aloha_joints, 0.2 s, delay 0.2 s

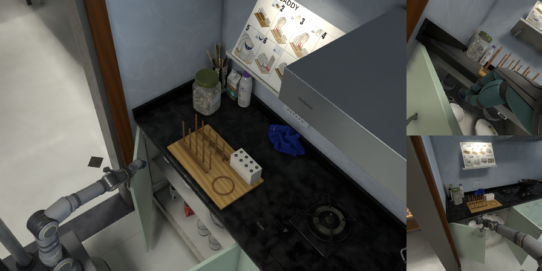R joints -8 -2 5 112 25 5 -12, 552 140 792, 43 26 -86, 89 5 46, 0, tips 13 34 105, 18 43 106, 3 43 105. Torso joints 192. Base. Camera 123 -897 2323, 39 51 -77, 80 -60 0
[-0.141, -0.039, 0.082, 1.953, 0.437, 0.093, -0.212, 0.00, 0.013, 0.034, 0.105, 0.018, 0.043, 0.106, 0.003, 0.043, 0.105, 0.192, 0.000, 0.000, 0.000]

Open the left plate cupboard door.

[-0.108, 0.126, 0.037, 1.591, 0.174, 0.650, -0.047, 0.01, 0.013, 0.039, 0.103, 0.018, 0.039, 0.104, 0.003, 0.042, 0.105, 0.192, 0.000, 0.000, 0.000]
